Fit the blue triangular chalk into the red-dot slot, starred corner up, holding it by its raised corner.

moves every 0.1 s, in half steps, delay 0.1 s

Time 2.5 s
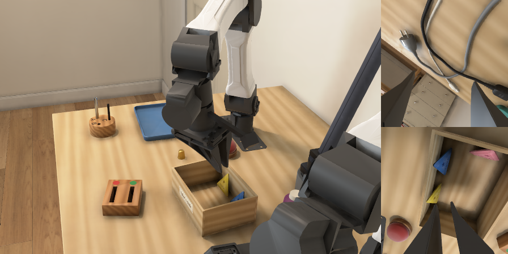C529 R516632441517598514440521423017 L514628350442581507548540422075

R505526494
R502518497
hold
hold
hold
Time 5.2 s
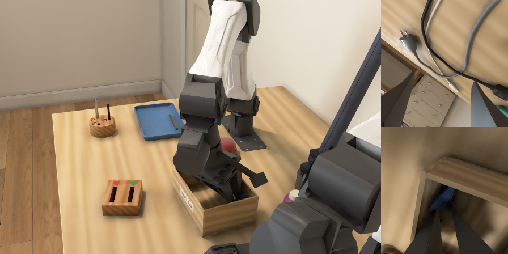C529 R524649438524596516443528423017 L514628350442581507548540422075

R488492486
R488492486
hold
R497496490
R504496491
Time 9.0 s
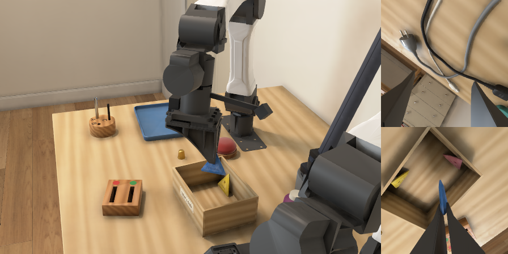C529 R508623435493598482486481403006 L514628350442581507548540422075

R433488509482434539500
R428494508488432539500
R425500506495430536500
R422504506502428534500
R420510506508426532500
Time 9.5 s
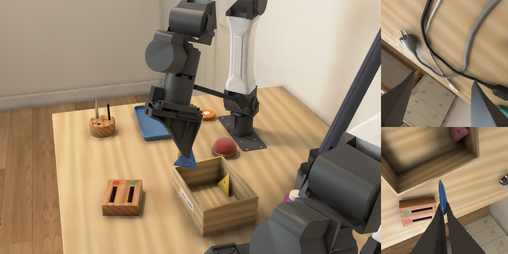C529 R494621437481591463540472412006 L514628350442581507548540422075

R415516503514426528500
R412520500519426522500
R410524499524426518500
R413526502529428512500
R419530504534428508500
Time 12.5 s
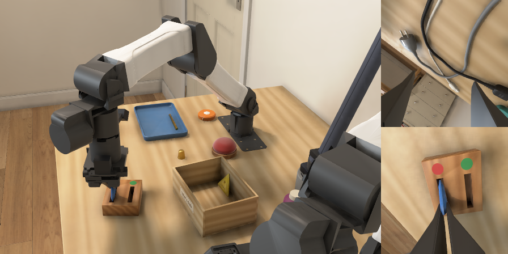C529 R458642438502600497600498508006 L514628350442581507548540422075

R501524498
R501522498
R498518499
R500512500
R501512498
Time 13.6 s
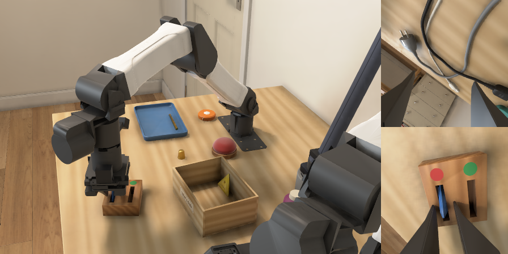C529 R458647438502600497600498508024 L514628350442581507548540422075

R500500497
R500492497
R498476499499500502505
R500458500495500504500
R505444504491500508506
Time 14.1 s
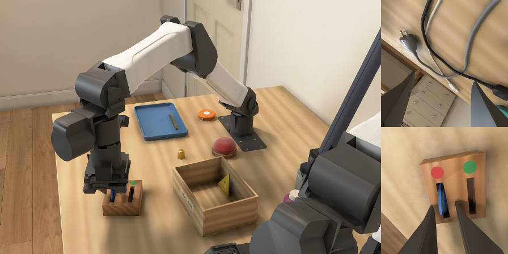C529 R458645438502600497600499508029 L514628350442581507548540422075

R511432506483498515500
R516426515477500520511
R521428521472500527500
R525434524471500528500
R525440527471500528500
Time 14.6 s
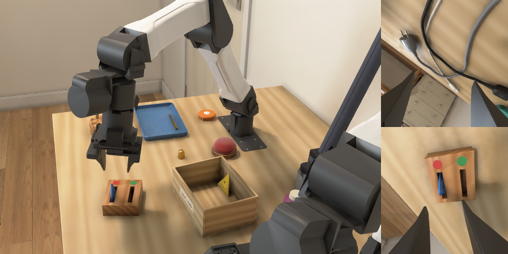C529 R461631441489598483599513508045 L514628350442581507548540422075

R522450524475500523500
R517462521481500518500
R512476514487500513500
hold
hold
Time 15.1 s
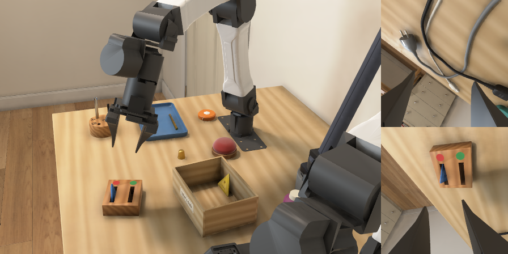C529 R464623445475591468596528505045 L514628350442581507548540422075

hold
hold
hold
hold
hold
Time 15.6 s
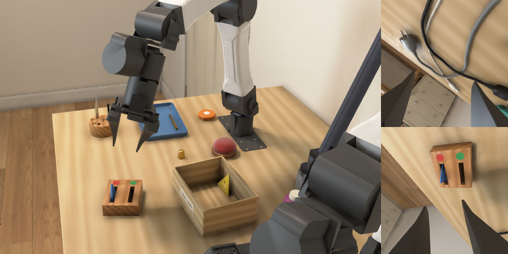C529 R464623445475591468596528505045 L514628350442581507548540422075

hold
hold
hold
hold
hold
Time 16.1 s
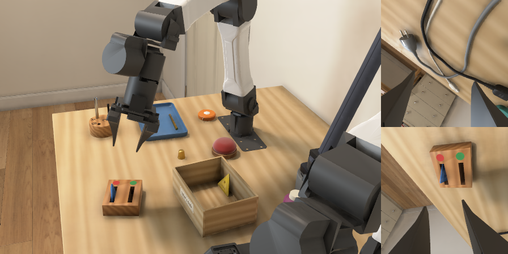C529 R464623445475591468596528505045 L514628350442581507548540422075

done
